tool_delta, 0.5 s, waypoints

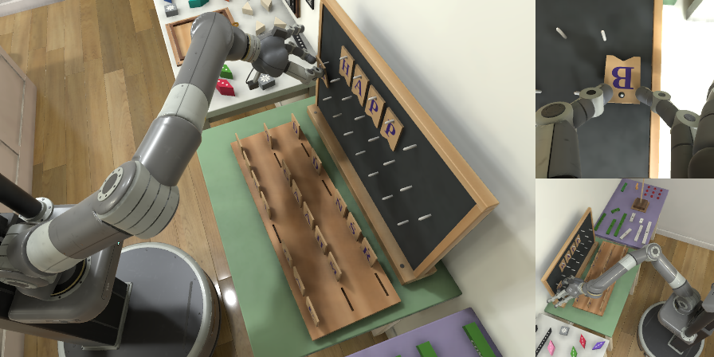R 66 607 716, 80 54 26, -31 0 95, 30, tips 0 -28 176, 30 116 165, 0 25 178, -30 117 163. Base. Camera 851, -7 85 53, 100 8 0

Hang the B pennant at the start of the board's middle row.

R495500508500501499509t500496500i500508493m500505500r500508494 B500500499
